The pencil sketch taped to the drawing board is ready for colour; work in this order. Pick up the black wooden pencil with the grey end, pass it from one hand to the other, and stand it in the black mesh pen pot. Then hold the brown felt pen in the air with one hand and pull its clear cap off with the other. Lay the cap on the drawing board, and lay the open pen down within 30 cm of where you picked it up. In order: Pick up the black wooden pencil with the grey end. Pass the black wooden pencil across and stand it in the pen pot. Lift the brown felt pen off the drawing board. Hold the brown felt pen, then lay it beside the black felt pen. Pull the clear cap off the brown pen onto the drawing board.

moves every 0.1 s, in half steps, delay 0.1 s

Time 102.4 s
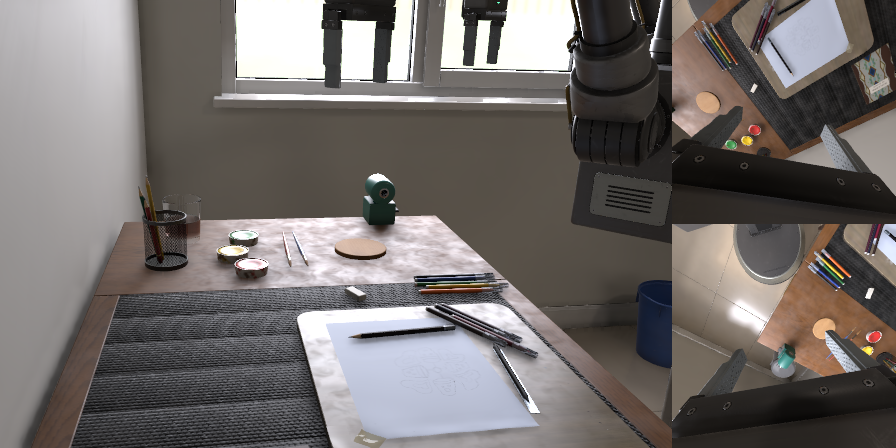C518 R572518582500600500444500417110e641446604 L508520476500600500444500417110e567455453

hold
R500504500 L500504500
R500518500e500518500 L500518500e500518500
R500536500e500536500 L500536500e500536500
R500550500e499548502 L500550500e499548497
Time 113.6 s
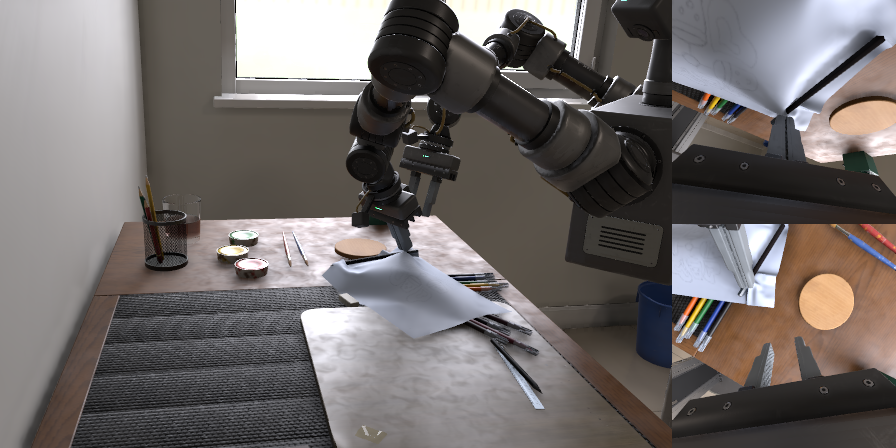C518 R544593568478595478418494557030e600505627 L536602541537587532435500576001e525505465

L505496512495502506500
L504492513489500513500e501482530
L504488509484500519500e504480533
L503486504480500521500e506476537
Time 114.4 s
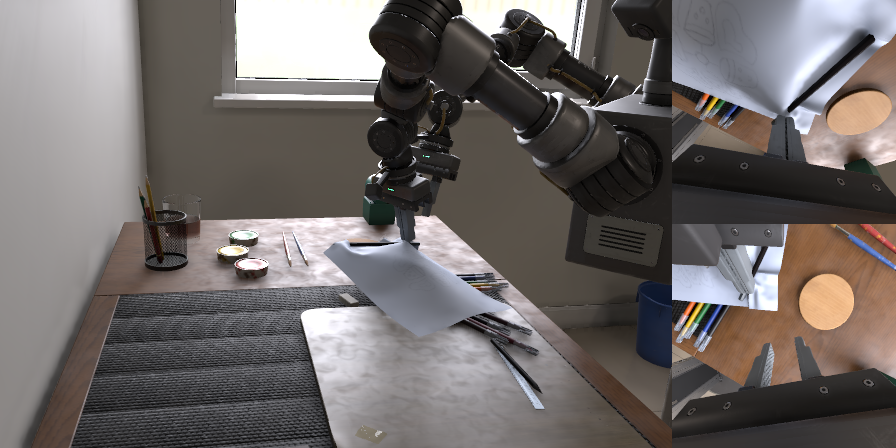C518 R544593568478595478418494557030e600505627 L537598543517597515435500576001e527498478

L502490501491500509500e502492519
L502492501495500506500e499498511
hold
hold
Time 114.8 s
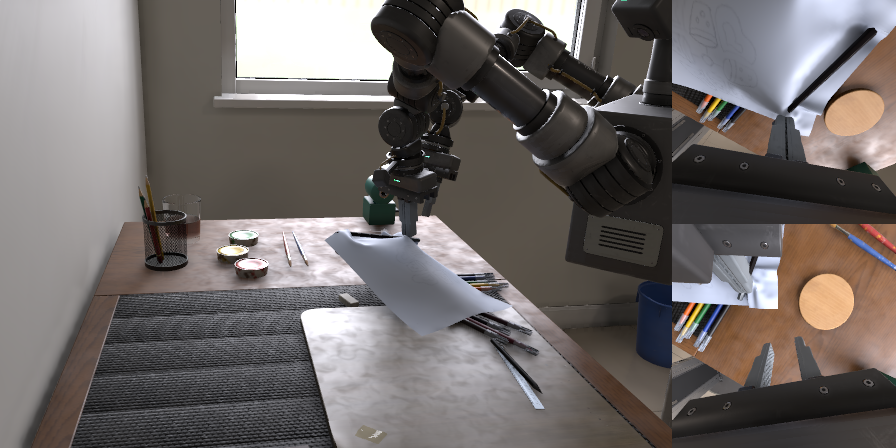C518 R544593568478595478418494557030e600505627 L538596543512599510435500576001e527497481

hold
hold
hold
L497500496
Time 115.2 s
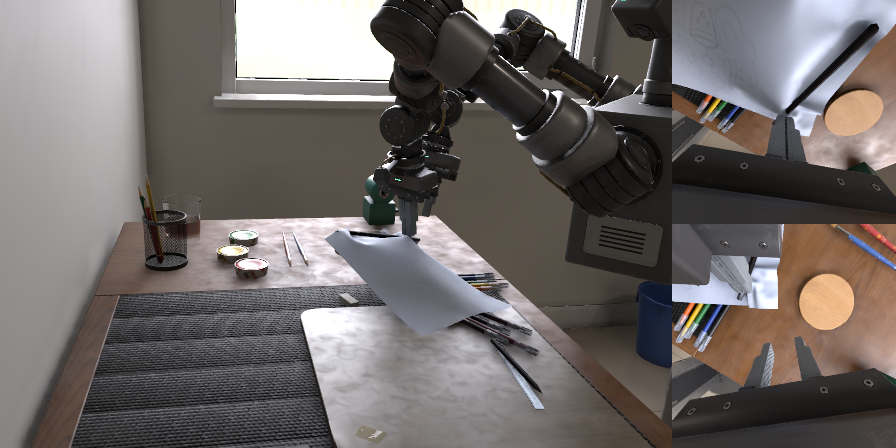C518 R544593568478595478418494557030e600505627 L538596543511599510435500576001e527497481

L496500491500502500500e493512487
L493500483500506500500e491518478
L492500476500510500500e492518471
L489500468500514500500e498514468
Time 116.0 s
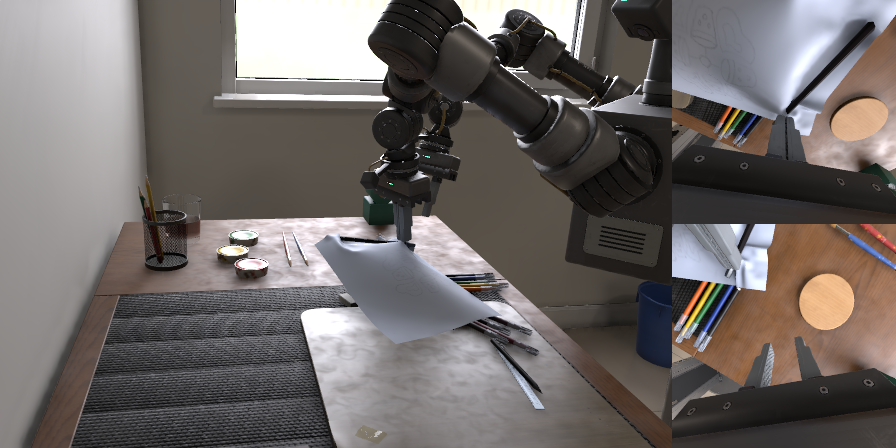C518 R544593568478595478418494557030e600505627 L534596534513599508447500585000e526501471

L488500447499528502500
L494498450498524499500
L496498453498520499500
L496500458500516500500
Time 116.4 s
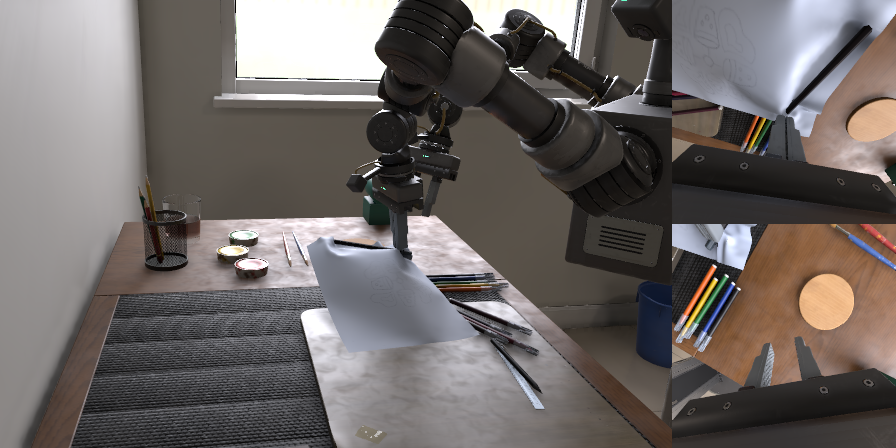C518 R544593568478595478418494557030e600505627 L532596523514599505465500594000e528502462

L498500463500510500500
L502500470
L504500475
L502500483
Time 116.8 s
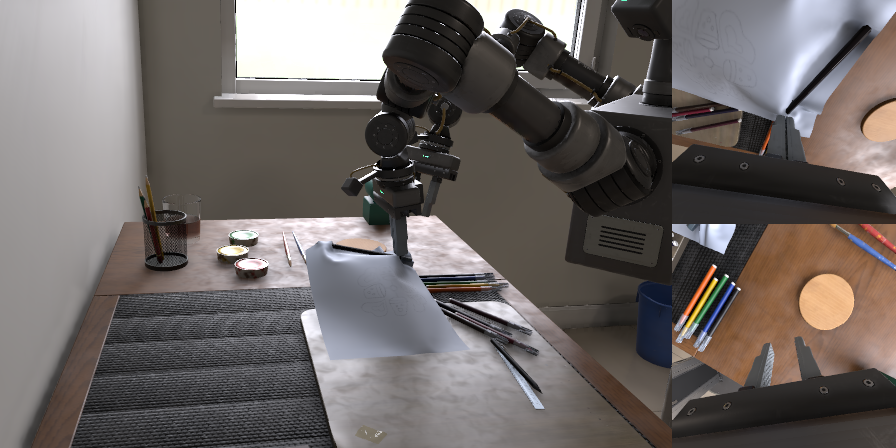C518 R544593568478595478418494557030e600505627 L532596516515599504472500596000e530504455

L501500489
L501500494
hold
L500498500
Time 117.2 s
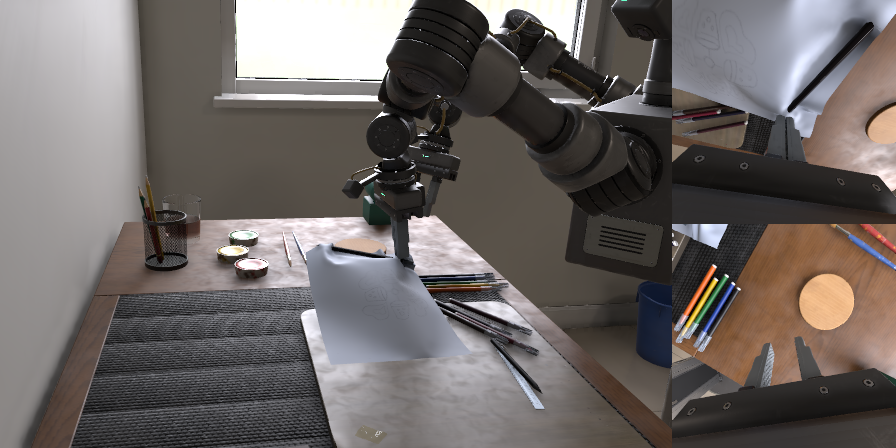C518 R544593568478595478418494557030e600505627 L532596513515599504472500596000e531505452

hold
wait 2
L501500494
L503500486
L506502474
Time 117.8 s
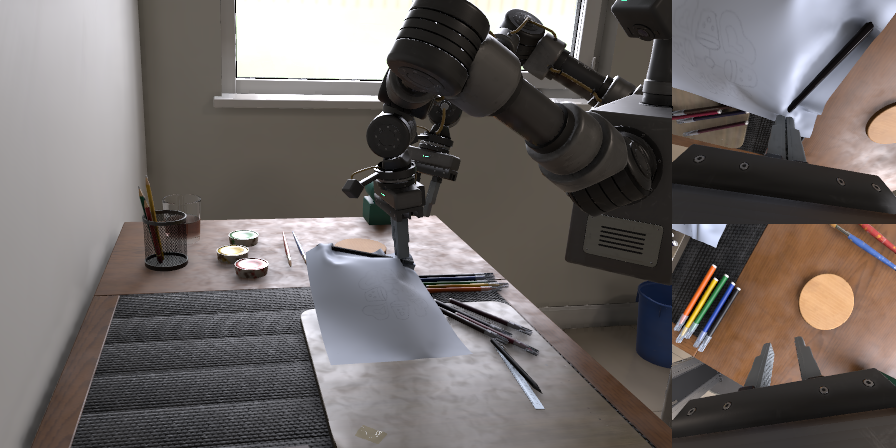C518 R544593568478595478418494557030e600505627 L532596512515599504472500596000e531505452

L507504463
L508506453
L511508443
L516514432e528536431
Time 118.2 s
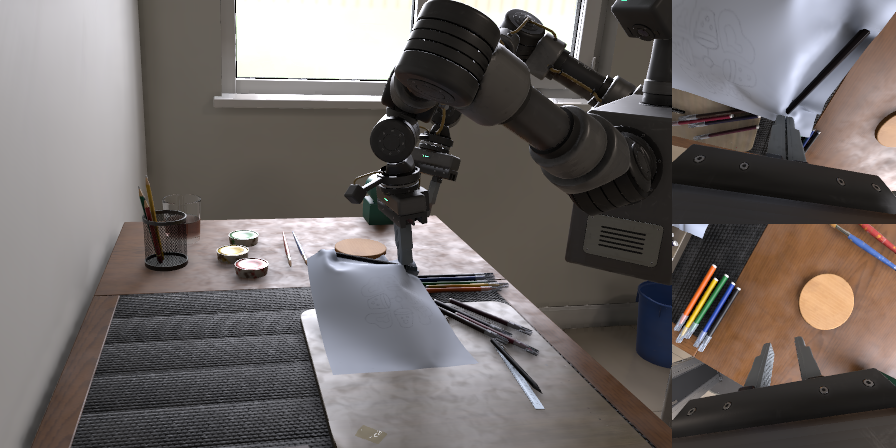C518 R544593568478595478418494557030e600505627 L533597504515599504472500596000e535509441

L518518424e538530429
L518520424e544524435
L517522430e544522439
L518522437e541522449
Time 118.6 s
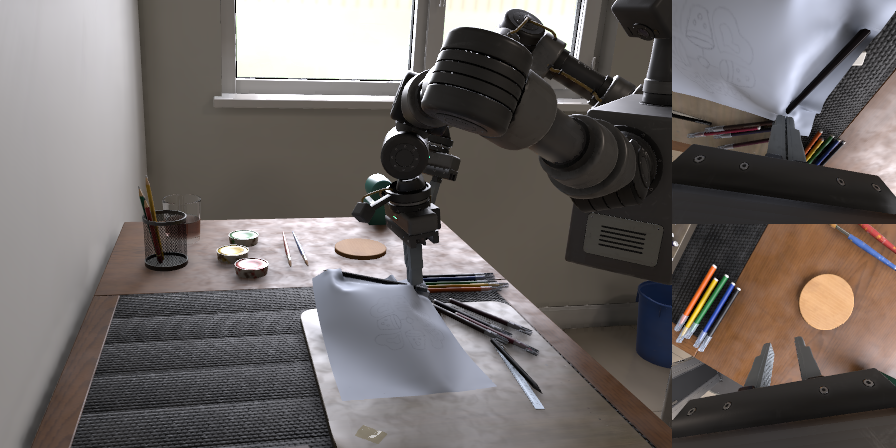C518 R544593568478595478418494557030e600505627 L536600491515599505472500596000e541514430

L515522443e540510460
L514520449e538504468
L512520454e535498475
L510518462e529488483
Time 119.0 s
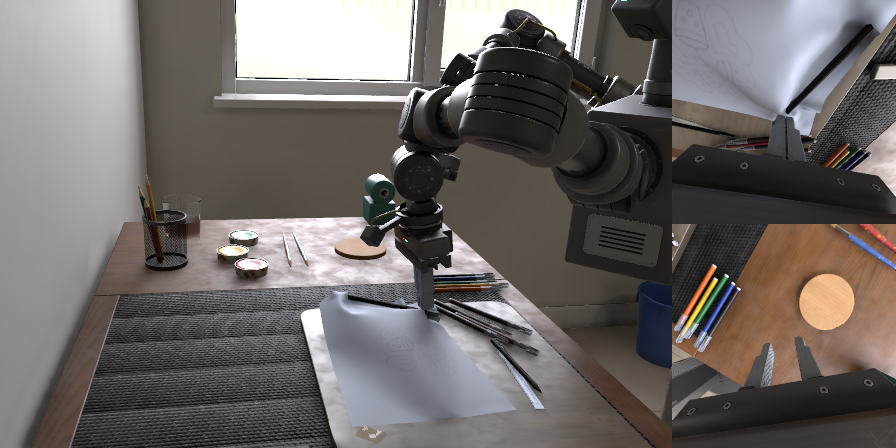C518 R544593568478595478418494557030e600505627 L539605479515599505472500596000e549518420

L509516469e525480490
L506514474e520486492
L505512480
L503508486
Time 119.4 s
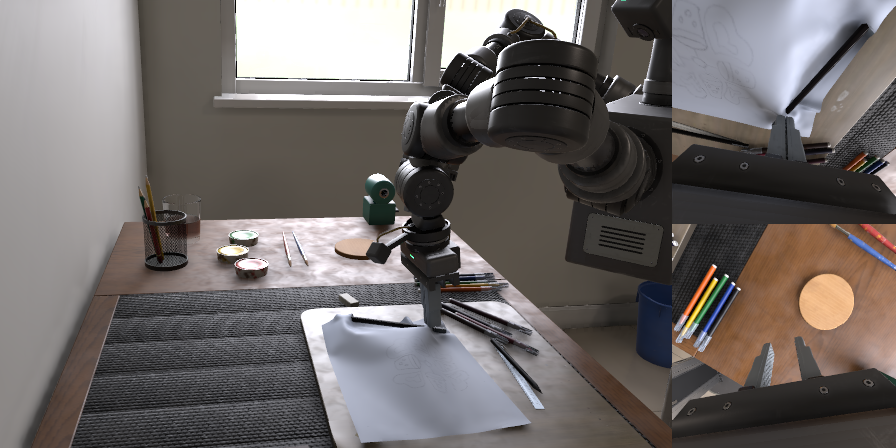C518 R544593568478595478418494557030e600505627 L541608472515599504472500596000e554516417

L503508490
hold
hold
hold
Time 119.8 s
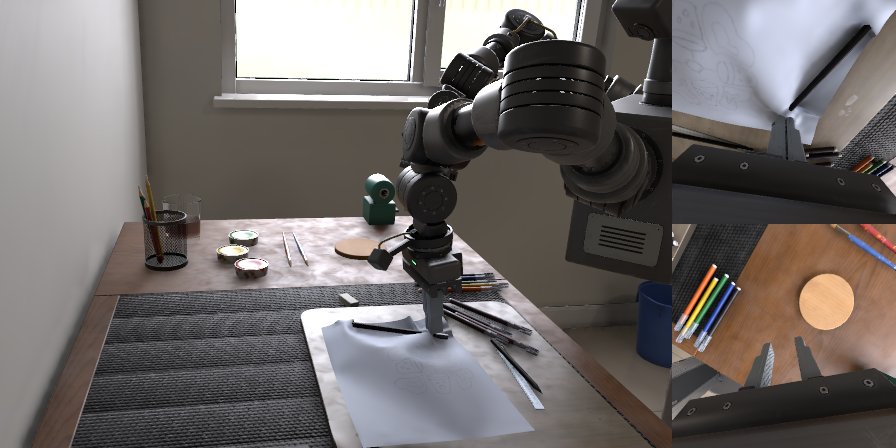C518 R544593568478595478418494557030e600505627 L541609470514599504472500596000e556516416

hold
hold
L501500498
L501498498500500500530
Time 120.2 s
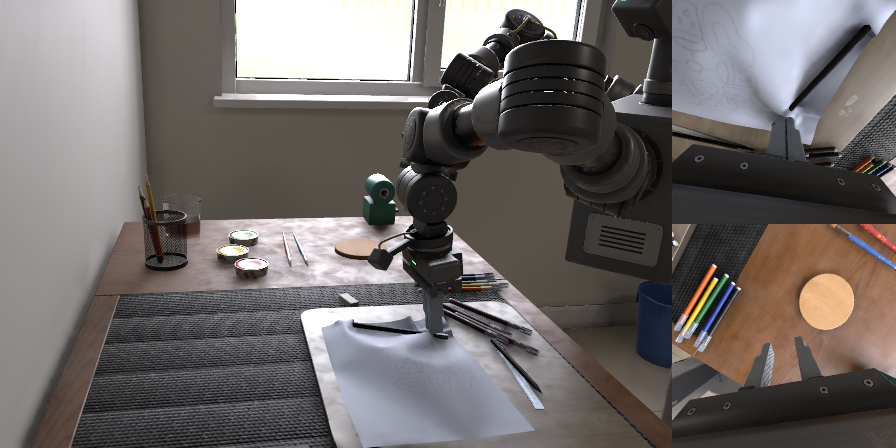C518 R544593568478595478418494557030e600505627 L541609470514599504472500596000e556516416

hold
hold
hold
hold
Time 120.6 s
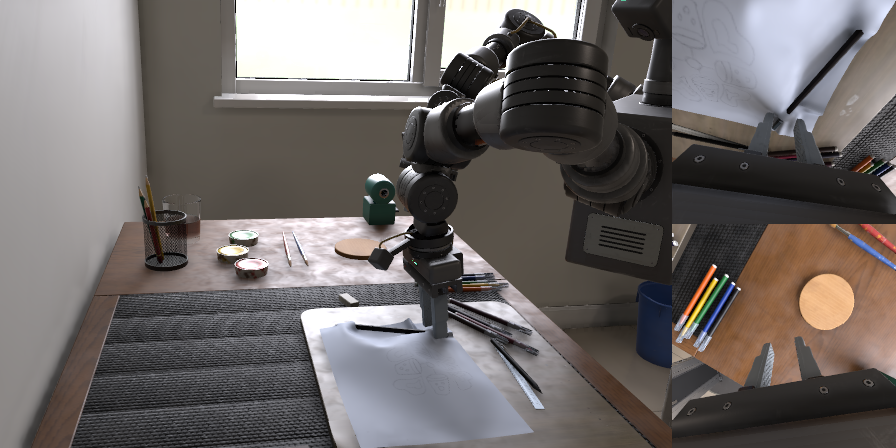C518 R544593568478595478418494557030e600505627 L541609470514599504472500596031e556515416

hold
L500496500
L500482500
L499466502501500498500
L493450501504500488500
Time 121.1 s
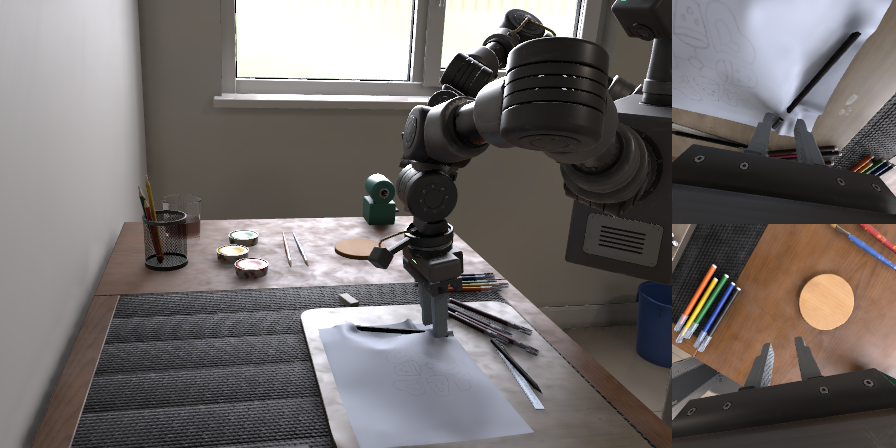C518 R544593568478595478418494557030e600505627 L541608469515599504472500596031e557514416

L484442501506500479500
L480450499506500479500
L484466501504500484500
L493484501
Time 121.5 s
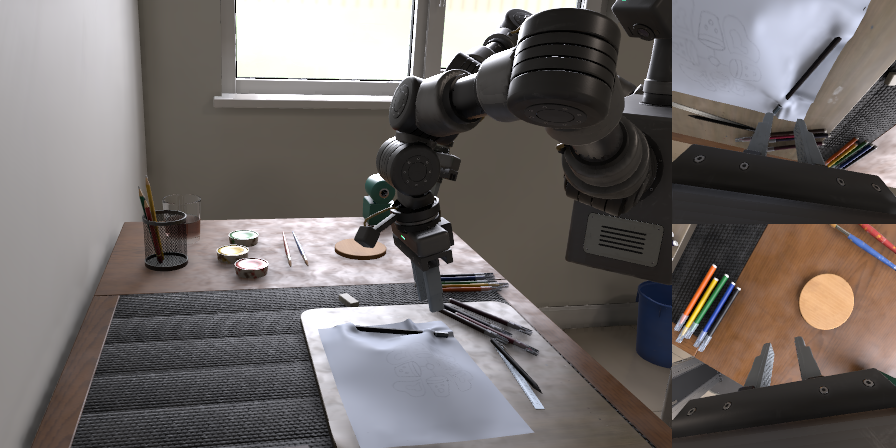C518 R544593568478595478418494557030e600505627 L539597470525596507472500596031e558508419

hold
hold
hold
L493506501502508501487
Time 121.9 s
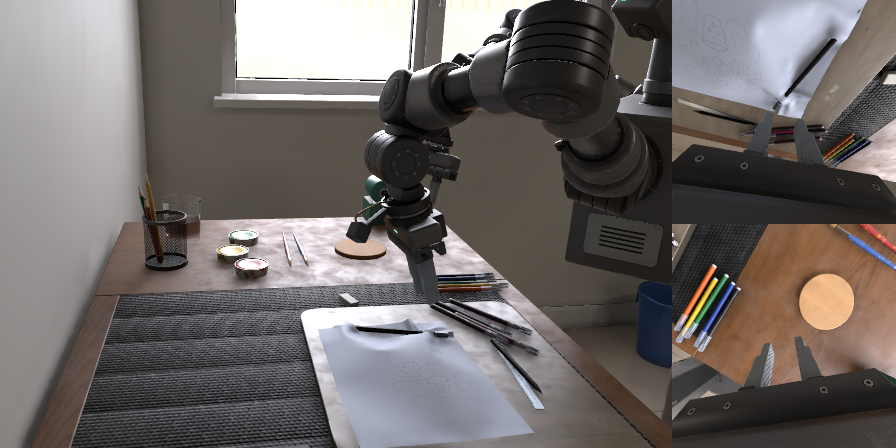C518 R544593568478595478418494557030e600505627 L538595470528596508472500596031e558507420

L482512500502516501500
L470518501499528502500
L463522502498538504500
L463522502498542504500
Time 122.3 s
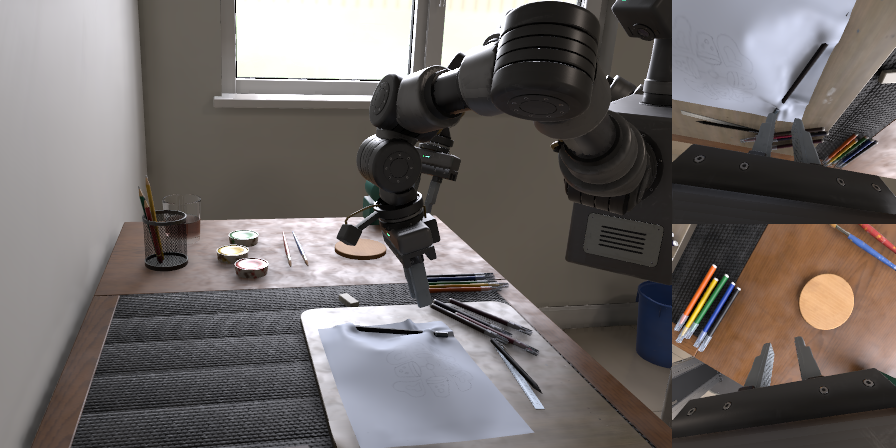C518 R544593568478595478418494557030e600505627 L534598470529596505483500599018e553507423

L470524501501540503500
L482530500502528501500
L494536499500516500500
L503538499499508502500
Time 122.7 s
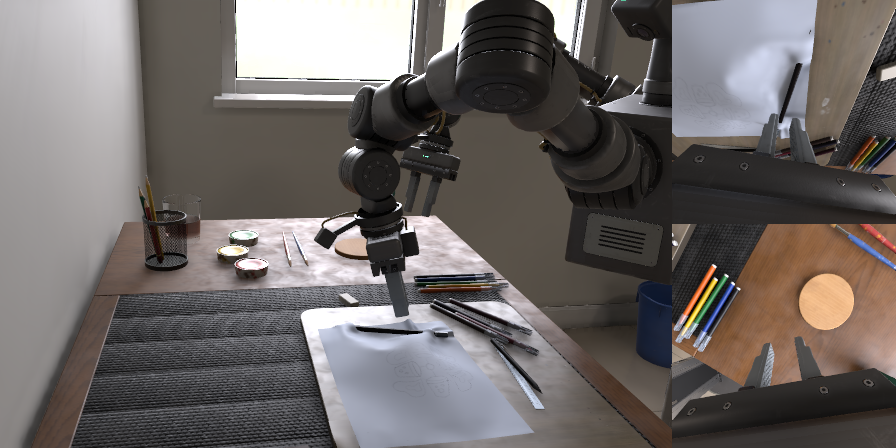C518 R544593568478595478418494557030e600505627 L528603470528596498510500600018e546507430

L507532499
L509522500
L506514501500500500483
hold
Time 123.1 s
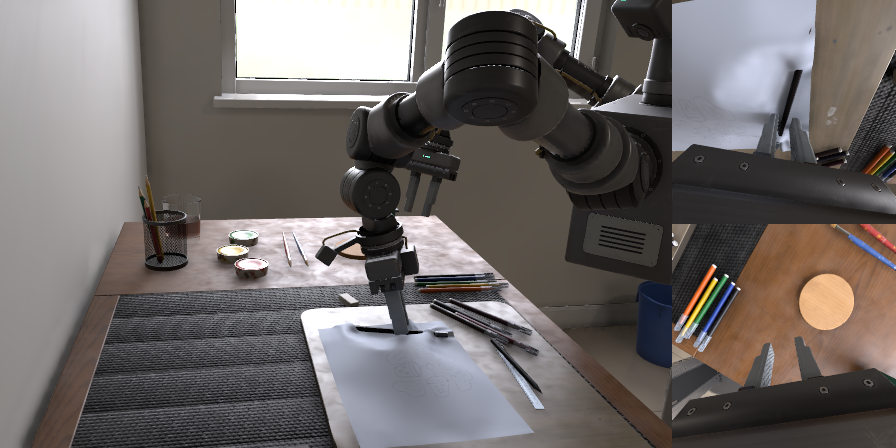C518 R544593568478595478418494557030e600505627 L529610470527596496513500599018e543510430

L500502500
hold
hold
hold
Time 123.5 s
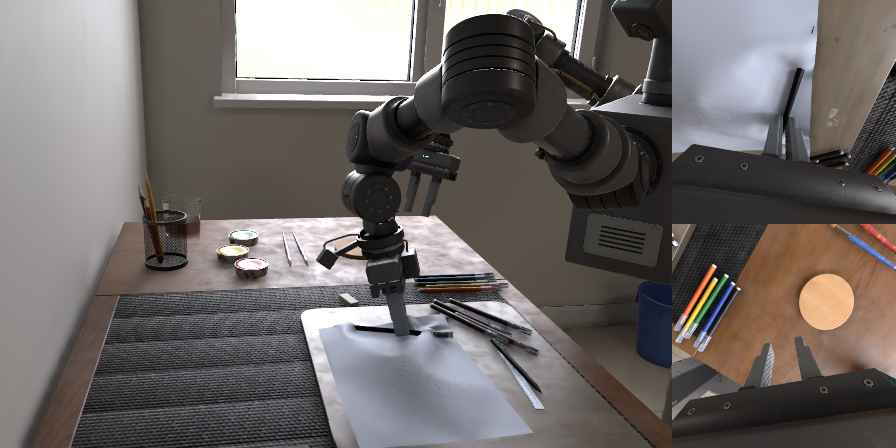C518 R544593568478595478418494557030e600505627 L529611470527596496513500599007e542511430

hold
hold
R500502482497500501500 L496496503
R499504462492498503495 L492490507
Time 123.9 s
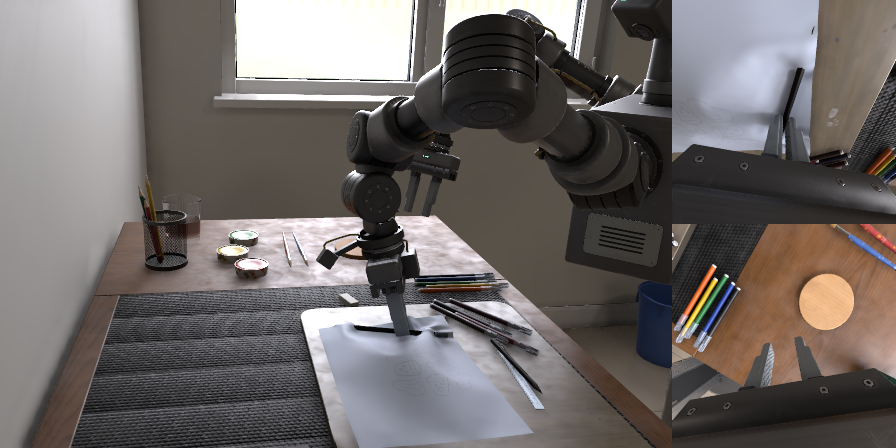C518 R544593568478595478418494557030e600505627 L529611470527596496513500599007e542511430

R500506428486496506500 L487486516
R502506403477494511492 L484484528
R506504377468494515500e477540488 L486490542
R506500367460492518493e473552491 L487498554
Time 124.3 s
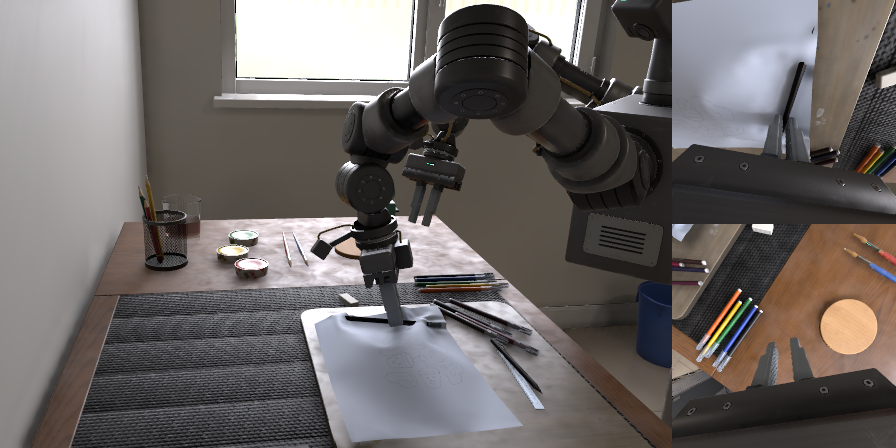C518 R544594551474590465416497555019e596510624 L527608474527596496513500599007e541509434

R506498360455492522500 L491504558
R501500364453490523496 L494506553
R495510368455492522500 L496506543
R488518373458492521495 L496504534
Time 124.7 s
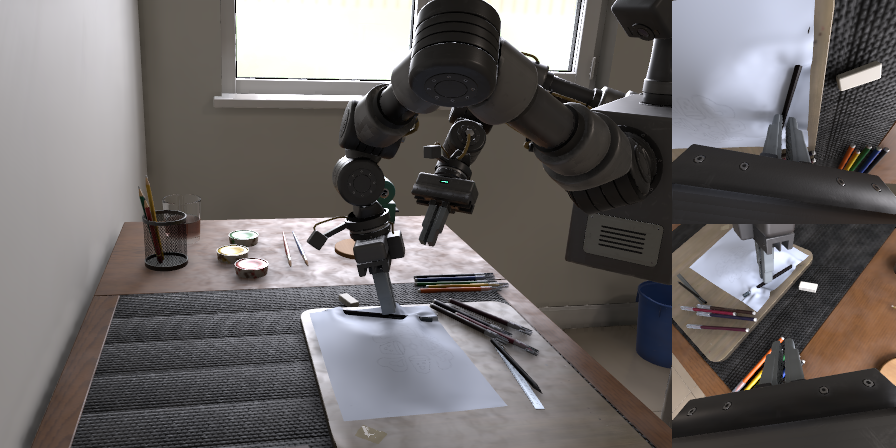C518 R544594523465571439413500550005e590523622 L525609485527596496513501599008e535506443

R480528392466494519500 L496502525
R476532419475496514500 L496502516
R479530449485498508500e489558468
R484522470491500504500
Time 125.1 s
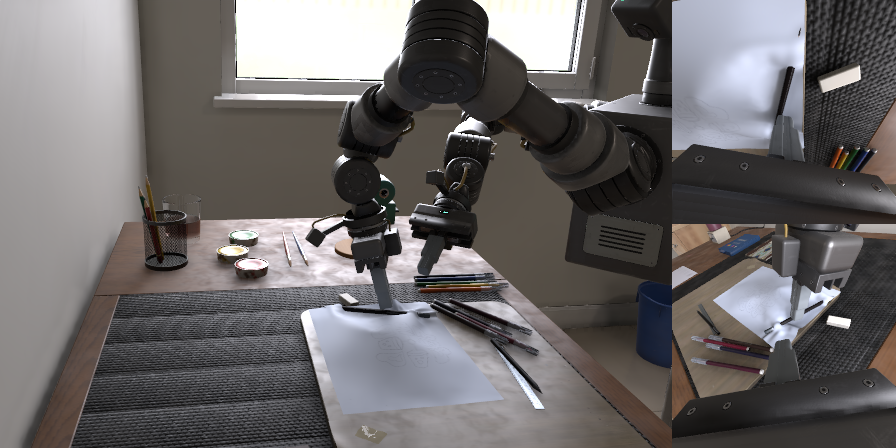C518 R540600503461552424411500546000e584543614 L524609489527596496513500599000e532506448

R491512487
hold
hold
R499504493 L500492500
